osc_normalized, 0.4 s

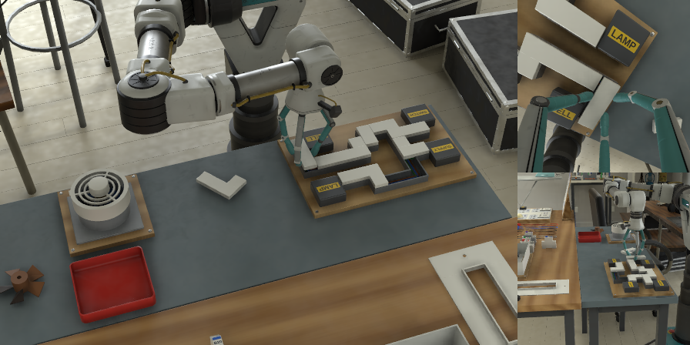R 335 19 48, 0 -5 -100, 4 -100 5, 36, tips 0 -27 199, 19 13 200, -19 13 199. Camera 1679 -414 1372, -69 17 -70, 27 96 -3

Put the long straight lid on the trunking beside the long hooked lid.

[0.000, 0.004, -0.029, 0.000, 0.000, 0.000, 0.76, 0.000, 0.000, 0.000, 0.000, 0.000, 0.000, 0.000, 0.000, 0.000]
